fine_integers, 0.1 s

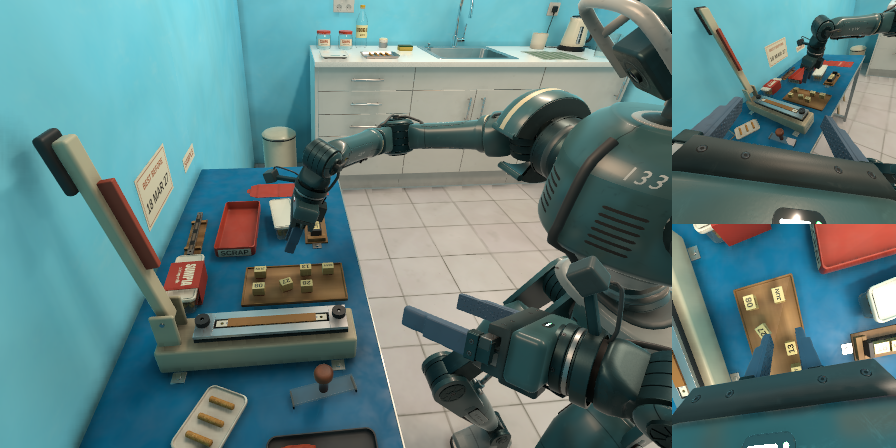R 546 -282 842, 33 -5 -94, -16 -99 0, 32. L 419 124 1013, 50 -83 -25, -83 -39 -39, 110. Camera 619 391 1333, -21 -81 -55, -97 24 2
54631,-28179,84197,30585,-2448,5290,3187,41872,12366,101329,16696,-14710,16531,11000

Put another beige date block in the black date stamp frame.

55986,-25665,83503,31077,1598,5468,3187,41880,12374,101327,16694,-14709,16533,11000
